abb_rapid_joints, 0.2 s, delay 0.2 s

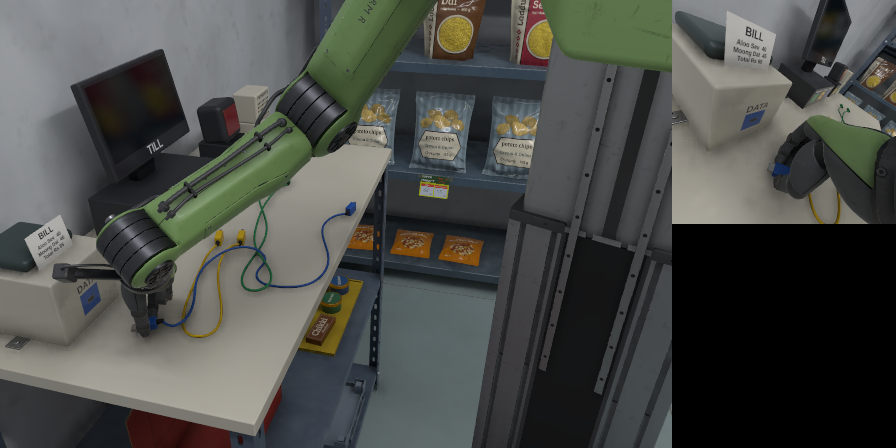R joints -2 33 76 -96 132, 298 -514 15, 5 -11 -99, -71 -70 4, 14, tips 13 32 124, 24 60 126, 6 61 125, -10 41 57. Torso joints 840. Base. Camera 660 91 539, -70 -51 -49, -59 81 0
MoveAbsJ [-2.4,33.1,75.6,-96.2,131.9], vmax, fine, tool0;
g_MoveTo 13.8;
Set_thumb [13.5,31.7,123.9];
Set_index [23.8,60.2,125.5];
Set_middle [6.2,60.8,124.9];
Set_ring [-9.8,41.0,57.0];
Set_torso [839.6];
Set_base [0.0,0.0,0.0];

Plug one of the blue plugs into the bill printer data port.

MoveAbsJ [-2.4,33.0,75.5,-96.1,131.8], vmax, fine, tool0;
g_MoveTo 21.8;
Set_thumb [13.5,28.2,123.9];
Set_index [22.9,64.4,125.5];
Set_middle [6.1,64.5,124.9];
Set_ring [-9.8,41.0,57.9];
